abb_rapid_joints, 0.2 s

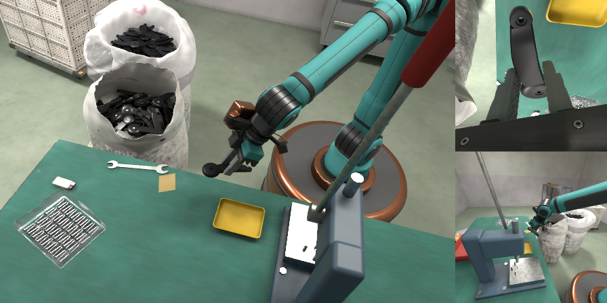R joints 40 -2 118 -17 43 38, 510 -433 119, 16 -40 -90, 92 39 0, 27. Camera 1132 -366 846, -68 -8 -73, -23 97 11
MoveAbsJ [39.9,-2.4,117.7,-17.1,42.9,37.7], vmax, fine, tool0;
g_MoveTo 26.7;

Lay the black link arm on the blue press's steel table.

MoveAbsJ [33.8,-6.1,121.5,-18.2,44.0,41.8], vmax, fine, tool0;
g_MoveTo 0.1;
